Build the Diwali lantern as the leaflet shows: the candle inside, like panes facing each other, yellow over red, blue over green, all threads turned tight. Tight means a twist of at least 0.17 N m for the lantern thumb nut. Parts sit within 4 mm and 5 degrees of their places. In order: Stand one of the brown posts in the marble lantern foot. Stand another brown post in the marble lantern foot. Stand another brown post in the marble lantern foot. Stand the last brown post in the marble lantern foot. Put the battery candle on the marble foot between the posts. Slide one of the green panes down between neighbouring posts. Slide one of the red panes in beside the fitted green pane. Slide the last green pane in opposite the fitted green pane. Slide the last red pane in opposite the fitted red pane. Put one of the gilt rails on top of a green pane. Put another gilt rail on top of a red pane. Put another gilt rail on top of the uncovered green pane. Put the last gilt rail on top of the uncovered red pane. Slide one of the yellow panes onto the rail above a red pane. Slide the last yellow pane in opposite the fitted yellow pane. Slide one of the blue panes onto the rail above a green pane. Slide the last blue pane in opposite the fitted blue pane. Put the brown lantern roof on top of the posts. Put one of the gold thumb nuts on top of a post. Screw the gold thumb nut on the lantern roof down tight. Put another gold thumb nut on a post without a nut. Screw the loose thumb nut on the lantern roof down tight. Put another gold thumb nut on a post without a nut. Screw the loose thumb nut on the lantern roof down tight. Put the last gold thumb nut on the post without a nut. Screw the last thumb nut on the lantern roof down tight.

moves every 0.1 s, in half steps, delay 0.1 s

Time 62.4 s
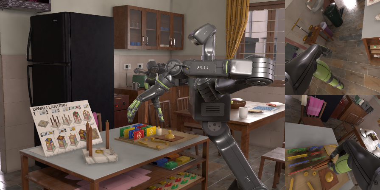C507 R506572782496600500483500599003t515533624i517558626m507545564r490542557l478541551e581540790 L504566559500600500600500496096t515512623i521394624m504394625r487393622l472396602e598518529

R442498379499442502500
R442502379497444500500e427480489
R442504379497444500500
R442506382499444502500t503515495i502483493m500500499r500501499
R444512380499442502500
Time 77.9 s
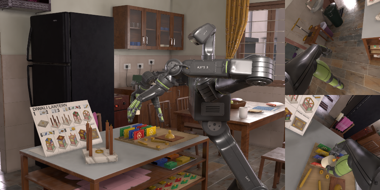C507 R489586761502600503435499576031t515523624i524568625m506570625r490542556l478541551e564540789 L504566559500600500600500496096t515512623i521394624m504394625r487393622l472396602e598517529

R427474390499462502500e402488468
R428478391500462500500e402490458
R427482390500460500500e405490451
R427484390499460502500e413492447
R427488390499460502500e419494444
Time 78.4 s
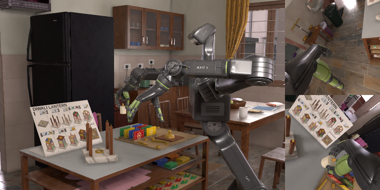C507 R468580730502600504412500547031t515523624i524568625m506570625r490542556l478541551e537537778 L503566558500600500600500496096t515512623i521394624m504394625r487393622l472396602e598518529

R428492391499462502500e424492438
R428494391499462502500
R431498394499462502500
R432498399499462502500
R447510422499470502500
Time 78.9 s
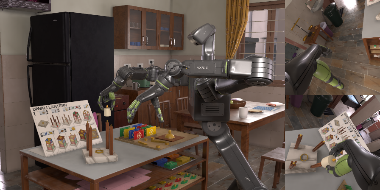C507 R448578700500600504401500512031t515523624i524568625m506570625r490542556l478541551e515535760 L503566558500600500600500496096t515512623i521394624m504394625r487393622l472396602e598518529

R472526457499484502500
R489528487499494502500
R499514502
hold
R503498502499500502500
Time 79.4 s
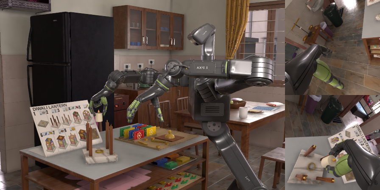C507 R440583688500600504400500497031t515523624i524568625m506570625r490542556l478541551e509539751 L503566558500600500600500496096t515512623i521394624m504394625r487393622l472396602e599518529

R502498501
hold
hold
hold
R505498506
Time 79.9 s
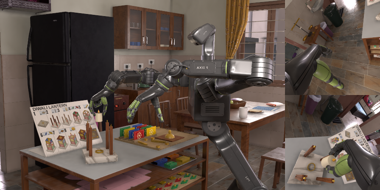C507 R440583688499600503400499497031t515523624i524568625m506570625r490542556l478541551e509539751 L503566558500600500600500496096t515512623i521394624m504394625r487393622l472396602e599518529

hold
hold
hold
R502520501
R503544500e500514500
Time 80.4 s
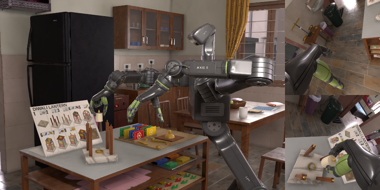C507 R440584688499600503400499497031t515523624i524568625m506570625r490542556l478541551e510539752 L503566558500600500600500496096t515512623i521394624m504394625r487393622l472396602e598518529

R503566500
R502576501502500501500
R503584500
R503580500
R503574502
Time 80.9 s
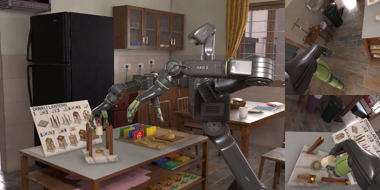C507 R440604688499600504400499497031t515523624i524568625m506570625r490542556l478541551e509547751 L503566558500600500600500496096t515512623i521394624m504394625r487393622l472396602e598518529

R503566502t500511498m501493497r500501500e500528493
R502562501
R500558503
R502546501
R503530502
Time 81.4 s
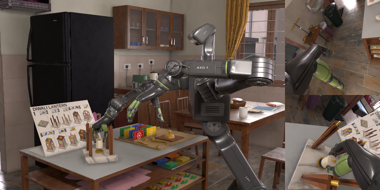C507 R440622688499600504400499497031t515522624i524568625m507569625r490543556l478542551e510556749 L503566558500600500600500496096t515512623i521394624m504394625r487393622l472396602e599518529

R502520501
R503516502
R503508502
hold
hold
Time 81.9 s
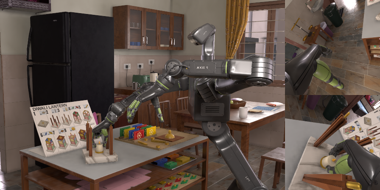C507 R440626688499600504400499497031t515522624i524568625m507569625r490543556l478542551e510560748 L503566558500600500600500496096t515512623i521394624m504394625r487393622l472396602e599518529

hold
Rt500506499i500498499m500497499
R502496501t500499500i500499500m500499500
Rt500498500i500502500m500502500
R502492501t500496500i500504500m500504500
R502474501t500494500i500509500m500507500r500499502l500499501
R500450503t500496500m500506500r500498504l500499504
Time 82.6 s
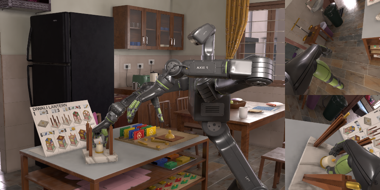C507 R440626688499600504400499497036t515520624i524570625m507571625r490543556l478542551e510559748 L503566558500600500600500496096t515512623i521394624m504394625r487393622l472396602e598518529

R500418503r500499503l500499503e496454512
R503392502m499501500r500499506l501499505e495442511
R502378501l500500503e496436509
R504380508t500501500r500499505l500500503
R514406545500508500500r500500502l500500502
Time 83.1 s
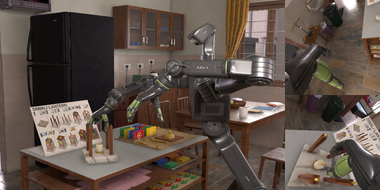C507 R440603688499600504400499497047t515516624i524577625m506577625r490541563l478540557e509547751 L503566558500600500600500496096t515512623i521394624m504394625r487393622l472396602e599518529

R524438586498518499500r500500502
R532468617498524499500
R536484627498526499500e564488576
R537494630497526500500l501499501
R535502629499526502500
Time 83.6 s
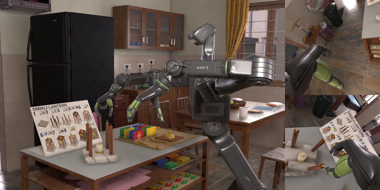C507 R447588711499600503401499513046t515516624i524577625m506577625r490540566l478540559e521540766 L503566559500600500600500496096t515512623i521394624m504394625r487393622l472396602e598518529

R535514629500526500500
R533518628498526499500
R535528626498526499500e574500544
R536534625500524500500
R534540623499524502500
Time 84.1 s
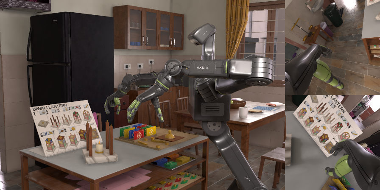C507 R456592746499600501407499537046t515516624i524577625m506577625r490540566l479539560e542542781 L503566558500600500600500496096t515512623i521394624m504394625r487393622l472396602e598518529

R534546621499524502500
R532554617500524500500
R531558614498524499500
R529562607499522502500
R525560595499520502500
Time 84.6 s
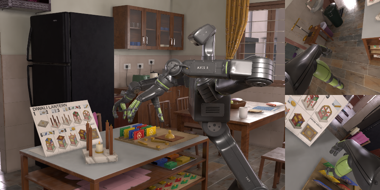C507 R464606778499600500418500557046t515516624i524577625m506577625r490540566l479539560e557544787 L504566559500600500600500496096t515512623i521394624m504394625r487393622l472396602e598518529

R518554560500514500500
R510544527e498502499
R503524507
R500506500
hold
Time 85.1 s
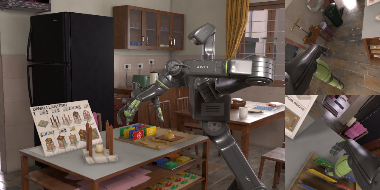C507 R468619793499600499424500565046t515517624i524577625m506577625r490540566l479539560e559546787 L504566559500600500600500496096t515512623i521394624m504394625r487393622l472396602e598517529

hold
hold
hold
R498498499
R498498496
hold
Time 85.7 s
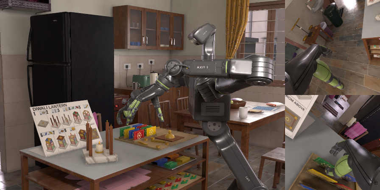C507 R468619793499600500424499565046t515517624i524577625m506577625r490540566l479539560e559546787 L504566559500600500600500496096t515512623i521394624m504394625r487393622l472396602e598517529

hold
hold
R500500500t500512500i500488500m500489500
R500504500
R501506498t500512500i500488500m500489500
R501504498t501503499i499498499m500499499
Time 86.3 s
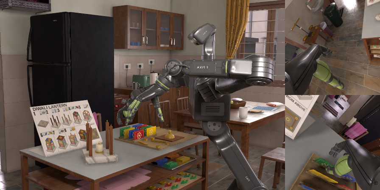C507 R467620792499600500424500565029t515525625i524569626m506569625r490540566l479539560e559546787 L504566559500600500600500496096t515512623i521394624m504394625r487393622l472396602e598517529

R501504498t501507498i499497499m500497499r500500498l500501498
R501506498t500500499i500499500m501500500r500499500l500501500
R501506498t500504499i500497500m500497500r500500499l500500499
R500504500t500506499i500496500m500496500r500500497l500500498
R500504500t501508498i499495499m500496499r500500497l501500497
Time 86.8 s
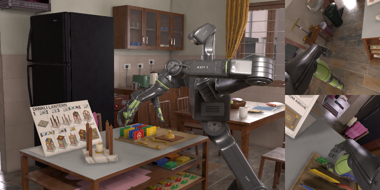C507 R467622792499600500424500565018t515531623i523564625m507565625r490540565l479540559e558547787 L504566559500600500600500496096t515512623i521394624m504394625r487393622l472396602e598517529

R502506501t500498502i500500501m500499501r500500502l500500502
R503508500t500497501i501500500m500500501r500500503l500500502
R501512498t499493502i501502501m500502501l500500503
R500520500t499497501i500502500m500501500
R500524500
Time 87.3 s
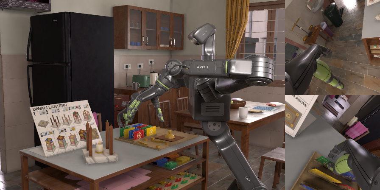C507 R467624792499600500424500565014t515533624i524561625m506562625r490540566l478539559e558547787 L504566559500600500600500496096t515512623i521394624m504394625r487393622l472396602e598517529

R501516498i500501500
hold
hold
hold
Rt500507500i500495500m500495500
hold
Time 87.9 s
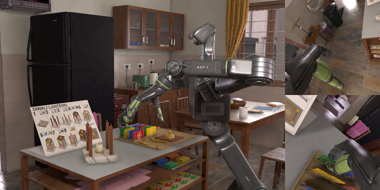C507 R467628792499600500424500565017t515531625i524563625m506563625r490540566l478539560e557549786 L504566559500600500600500496096t515512623i521394624m504394625r487393622l472396602e598517529

Ri500495500
Rt500506500i500495500m500495500
Rt500506500i500495500m500495500
Rt500506500i500494500m500495500
R500488500t500502499
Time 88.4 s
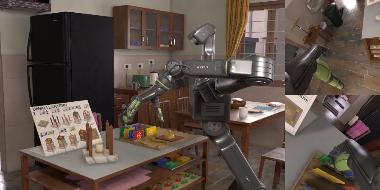C507 R467628792499600500424500565001t515539625i524555626m506555625r490540566l478539560e557549786 L504566559500600500600500496096t515512623i521394624m504394625r487393622l472396602e598517529

R500472500t501506498i499498499m500498499l500500499
R500450497t501511496i498496498m500497498r500500497l500500497
R501430496t501512496l501500497
R498420476500494500500t501512496i499495498m499496498r500500497
R492422435500482500500m499495498r500500497l501501498
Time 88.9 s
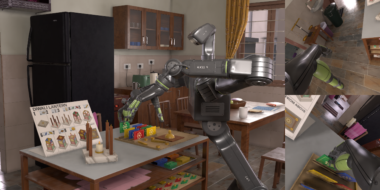C507 R467616792499600500424499565000t515541625i523554626m507555626r490540563l479539557e559546787 L503566559500600500600500496096t515512623i521394624m504394625r487393622l472396602e598517529

R489432403502474501500t501510497l501501498
R486446386500470503500r500500497l500500498
R485454381500466503500r500500497l500500498e472490494
R485456381502466501500
R485456378502466501500r500501497l500501498
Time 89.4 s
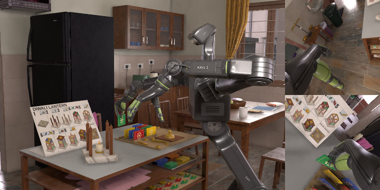C507 R464600764497600501409497542000t514541625i524554626m506555626r490540559l479540554e558543787 L504566559500600500600500496096t515512623i521394624m504394625r487393622l472396602e598518529

R486456379499466502500
R485456381499466502500
R485456381500468503500r500501499l500501498e440488477
R485454381500468503500e435484470
R488456380500466503500e434486465
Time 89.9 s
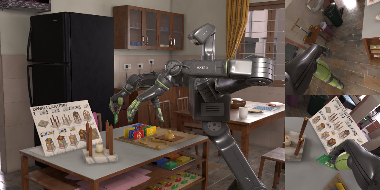C507 R460588731494600501401494512000t514541625i524554626m506555626r490541557l478542552e544541782 L503566559500600500600500496096t515512623i521394624m504394625r487393622l472396602e598518529

R486456379500466503500r499501499e432486458
R485454381500466503500e431482452
R486458386502468501500e435482450
R488460390500470503500e438482445
R493480414499476502500
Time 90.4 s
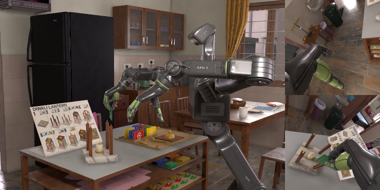C507 R456577698493600500402493481000t514541625i524554626m506555626r490542556l478542551e525537770 L503566558500600500600500496096t515512623i521394624m504394625r487393622l472396602e598518529

R496508450499486502500
R500522483
R501512498
hold
R503498502500498500500
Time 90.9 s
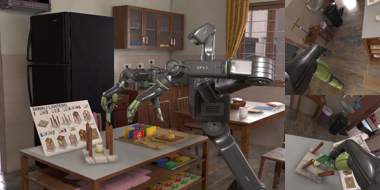C507 R455579688492600499404492472000t514541625i524554626m506555626r490542556l478542551e518537764 L503566558500600500600500496096t515512623i521394624m504394625r487393622l472396602e598518529

hold
hold
R503504502500504500500
R503510502501506498500
R503516502
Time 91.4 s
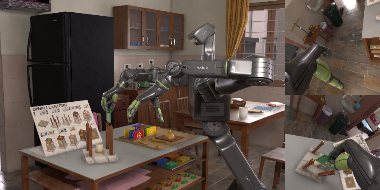C507 R455579688492600500404493473000t514541625i524554626m506555626r490542556l478542551e518537764 L503566558500600500600500496096t515512623i521394624m504394625r487393622l472396602e598518529

R503516502
R503514502
R503510502
R503510502
R502510501
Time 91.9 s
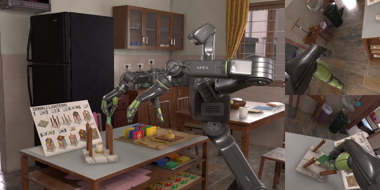C507 R455584688493600500404493474000t514541625i524554626m506555626r490542556l478542551e518539763 L503566558500600500600500496096t515512623i521394624m504394625r487393622l472396602e598518529

hold
hold
hold
R503498502t502510497m500494497r500501500
hold
R504498505
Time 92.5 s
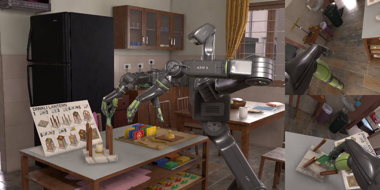C507 R455585688493600500404493474000t515541625i524554626m506555625r490543556l478542551e518540763 L503566558500600500600500496096t515512623i521394624m504394625r487393622l472396602e598518529

R505498506
hold
hold
hold
R502518501
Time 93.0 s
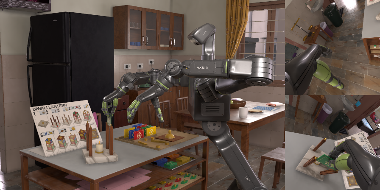C507 R455585689493600500404493474000t515540625i524554626m507554625r490543556l478542551e519540764 L503566558500600500600500496096t515512623i521394624m504394625r487393622l472396602e598518529

R502538501t501509497i499497499m499495498l500500501
R502552501t501508498m499496498r500500501
R502556501500500500500l501499502e498520496
R503560502t501507498r500499502
R503560502500500500500i500497499r500499502l501499502
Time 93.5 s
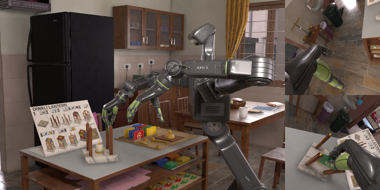C507 R455597689493600501404494474000t515540625i524554626m506555625r490543557l478541552e518545763 L503566558500600500600500496096t515512623i521394624m504394625r487393622l472396602e598518529

R503562502
R502560501500500500500m500497498
R502554501r500500501
R502546501t501506498l500500501
R502540504
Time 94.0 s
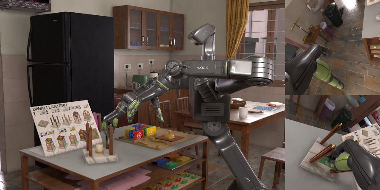C507 R455614689494600501404494474000t515540625i524554626m506555625r490542559l478541554e518553762 L503566558500600500600500496096t515512623i521394624m504394625r487393622l472396602e598518529

R503536502
R502526501e497510493
R502516501e498502496
R502506501
hold
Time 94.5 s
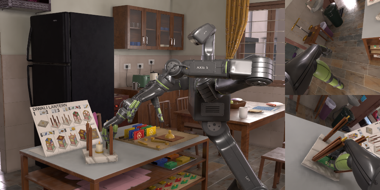C507 R455621689494600501404494474000t515540625i524554626m506555625r490542560l478541554e519557761 L503566558500600500600500496096t515512623i521394624m504394625r487393622l472396602e598518529

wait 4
Rt500503499i499499499m500498499
Rt500501500i500499500m500499500
Rt500498500i500502500m500502500
R502494501t500496500i500504500m500504500
R503476502t500491500i500508500m500509500r500500501l500500501
